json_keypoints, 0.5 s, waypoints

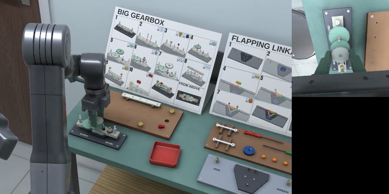R 501 96 79, 0 0 -100, 100 0 0, 39. Base. Camera -545 -489 1195, 71 28 -65, 38 -92 2
{"arm": {"points": [501.1, 95.6, 198.6, 471.7, 95.7, 78.6, 530.7, 95.4, 78.6]}, "base": [0.0, 0.0, 0.000]}

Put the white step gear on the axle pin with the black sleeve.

{"arm": {"points": [501.0, 88.5, 204.2, 476.5, 85.6, 84.2, 525.4, 91.1, 84.2]}, "base": [0.0, -0.1, 0.000]}
